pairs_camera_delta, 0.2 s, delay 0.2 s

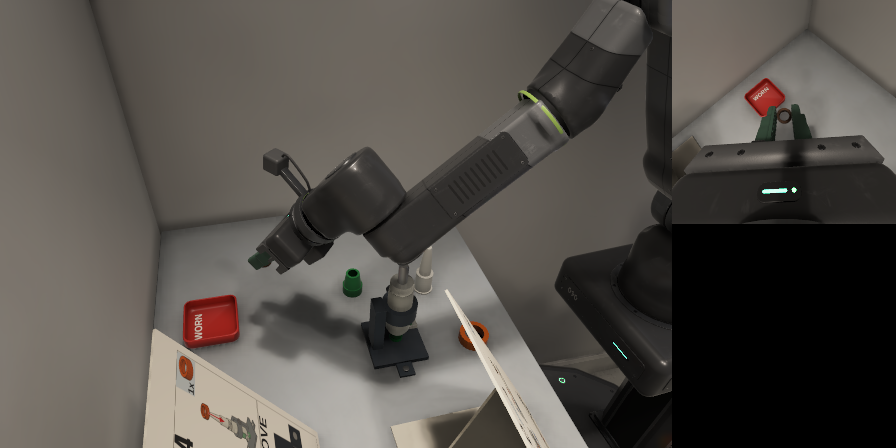R -105 44 728, -59 37 72, 45 -58 68, 21. Camera 652, 0 -76 -65

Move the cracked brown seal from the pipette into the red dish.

position x=-76 y=+45 z=+27 rotation rx=+0.0 ry=+2.1 rz=+2.2 grip=-21
